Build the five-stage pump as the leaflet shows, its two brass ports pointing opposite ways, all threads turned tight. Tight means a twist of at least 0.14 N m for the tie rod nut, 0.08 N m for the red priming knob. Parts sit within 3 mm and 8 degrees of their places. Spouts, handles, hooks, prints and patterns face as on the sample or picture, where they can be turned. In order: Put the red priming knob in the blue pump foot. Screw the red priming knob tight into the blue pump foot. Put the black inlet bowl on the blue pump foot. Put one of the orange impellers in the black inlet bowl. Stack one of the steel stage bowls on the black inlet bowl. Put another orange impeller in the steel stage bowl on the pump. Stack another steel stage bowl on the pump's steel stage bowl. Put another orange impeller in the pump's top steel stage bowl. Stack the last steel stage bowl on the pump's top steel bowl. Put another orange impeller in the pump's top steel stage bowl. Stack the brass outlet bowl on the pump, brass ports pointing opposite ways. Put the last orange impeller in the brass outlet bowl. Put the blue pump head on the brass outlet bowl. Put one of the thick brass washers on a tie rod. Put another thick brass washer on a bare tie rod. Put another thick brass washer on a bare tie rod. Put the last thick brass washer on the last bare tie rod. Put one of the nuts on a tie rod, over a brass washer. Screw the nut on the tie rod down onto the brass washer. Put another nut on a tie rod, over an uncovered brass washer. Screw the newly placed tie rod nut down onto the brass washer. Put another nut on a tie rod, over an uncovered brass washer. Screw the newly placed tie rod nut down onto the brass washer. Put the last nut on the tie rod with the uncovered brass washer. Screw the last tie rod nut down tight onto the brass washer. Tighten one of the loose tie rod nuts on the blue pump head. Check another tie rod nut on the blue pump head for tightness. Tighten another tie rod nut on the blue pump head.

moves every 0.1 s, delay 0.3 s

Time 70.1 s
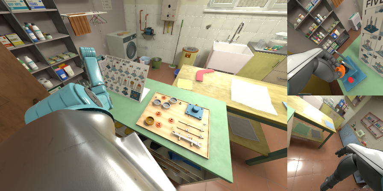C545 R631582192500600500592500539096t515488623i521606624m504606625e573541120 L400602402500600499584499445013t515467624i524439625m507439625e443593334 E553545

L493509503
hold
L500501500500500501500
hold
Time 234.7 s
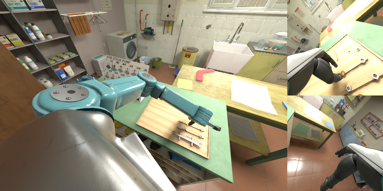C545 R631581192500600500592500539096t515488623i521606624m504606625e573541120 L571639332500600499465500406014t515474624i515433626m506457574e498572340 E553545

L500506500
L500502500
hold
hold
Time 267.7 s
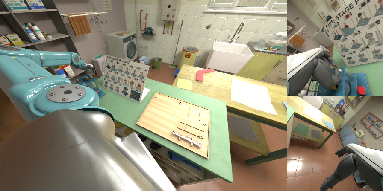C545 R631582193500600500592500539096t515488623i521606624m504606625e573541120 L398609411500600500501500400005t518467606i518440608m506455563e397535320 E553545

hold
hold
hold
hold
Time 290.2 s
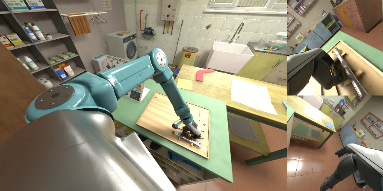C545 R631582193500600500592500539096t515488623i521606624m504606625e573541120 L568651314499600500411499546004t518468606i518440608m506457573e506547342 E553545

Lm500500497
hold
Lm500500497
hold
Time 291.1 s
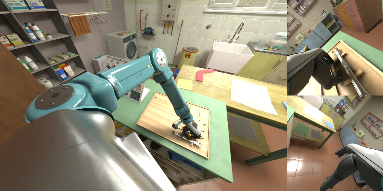C545 R631582193500600500592500539096t515488623i521606624m504606625e573541120 L568651314499600500411499546004t518468606i518440608m506457566e506547342 E553545

L475471514500486500500
L468485517500483500500
L465494519500481500500
L464496519500481500500e443516519
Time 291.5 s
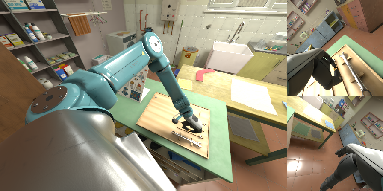C545 R631582193500600500592500539096t515488623i521606624m504606625e573541120 L563636317500600500408500538004t518468607i518440608m506456563e500535345 E553545

L464497519500481500500e441522514
L464497519500481501500e439523509
L464496519500481500500e441520503
L464496518500481500500e444518498
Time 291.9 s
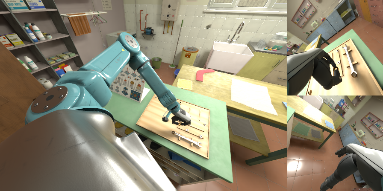C545 R631582193500600500592500539096t515488623i521606624m504606625e573541120 L548633324500600500401500511004t518468607i518440608m506456563e479537354 E553545

L464495518500481500500e450512494
L464496518500481501500e455506492
L465495518500481500500
L464495518500481500500
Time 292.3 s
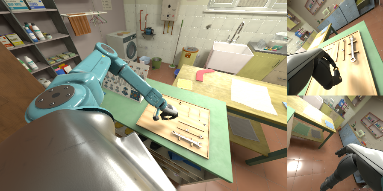C545 R631582193500600500592500539096t515488623i521606624m504606625e573541120 L533631332500600500401500483004t518468607i518440608m506456563e454546356 E553545

L464495517500481500500
L464495517500481500500
L464495517500481500500
L464495517500481500500
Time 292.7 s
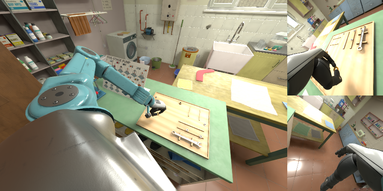C545 R631582193500600500592500539096t515488623i521606624m504606625e573541120 L518629340500600500410500456004t518468607i518440608m506456563e436548351 E553545

L464494517500481500500
L464494517500480501500
L464494516500480501500e472498476
L464494516500481500500e472500475
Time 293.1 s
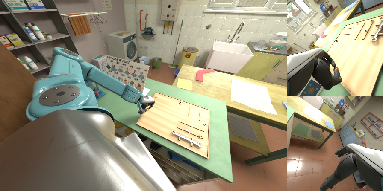C545 R631582193500600500592500539096t515488623i521606624m504606625e573541120 L502627347501600500426500433004t518468607i518440608m506456563e420547344 E553545

L464494516500481500500e474499474
L463494516500481500500
L464493516500481500500
L464493516500481501500
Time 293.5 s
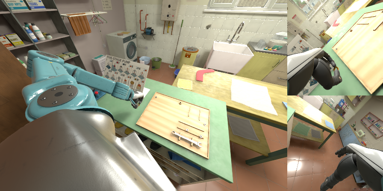C545 R631582193500600500592500539096t515488623i521606624m504606625e573541120 L487624354500600500448500415004t518468607i518440608m506456563e408545334 E553545

L464493516500481501500
L463493516500481500500
L463492515500481500500e487499478
L463492515500481500500e490501480
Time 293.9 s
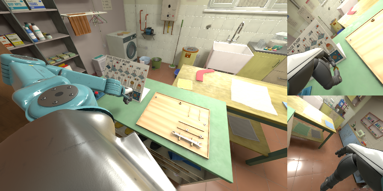C545 R631581193500600500592500539096t515488623i521606624m504606625e573541120 L471621361500600500474500404004t518468607i518440608m506456563e399544323 E553545

L464492515500481500500e492500483
L464492515500481500500e494501485
L464492515500480501500
L463492515500480501500
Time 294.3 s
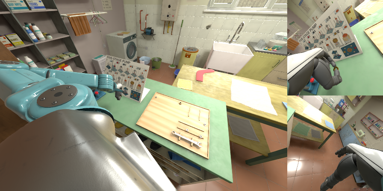C545 R631582193500600500592500539096t515488623i521606624m504606625e573541120 L456618368501600500501500400004t518468607i518440608m506456563e394544314 E553545

L463492514500481500500
L463491514500481500500
L463491514500481501500e498501495
L463491514500481501500e499503497
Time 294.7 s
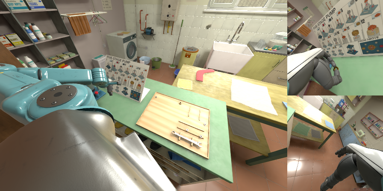C545 R631581193500600500592500539096t515488623i521606624m504606625e573541120 L440614374501600499530499405004t518468607i518440608m506456563e391543309 E553545

L464491514500481500500e499501498
L463491514500481500500e500501500
L463491514501481501500
L463491513500481501500
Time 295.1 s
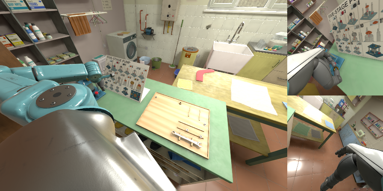C545 R631582193500600500592500539096t515488623i521606624m504606625e573541120 L424611380501600499555499417004t518468607i518440608m506456563e390544306 E553545

L463490513500481500500
L463490513500481500500
L463490513500481501500
L466491512500482501500
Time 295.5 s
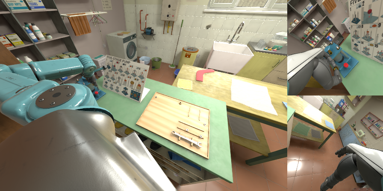C545 R631582193500600500592500539096t515488623i521606624m504606625e573541120 L408607385501600499576499436004t518468607i518440608m506456563e391543307 E553545

L479494508501489501500
L492498502501496500500
hold
hold
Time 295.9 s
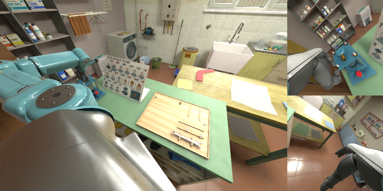C545 R631582193500600500592500539096t515488623i521606624m504606625e573541120 L394603390501600500591499458004t518468607i518440608m506456563e392543311 E553545

L490504504500495501500e503505507
L481507507500490501500
L485511506500492500500
L494513502
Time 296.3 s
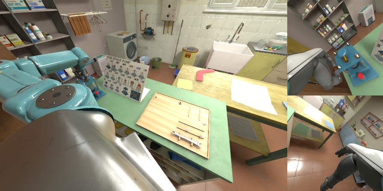C545 R631582193500600500592500539096t515488623i521606624m504606625e573541120 L393603391501600500591499460004t518468607i518440608m506456563e392543311 E553545

L500509500
hold
hold
hold
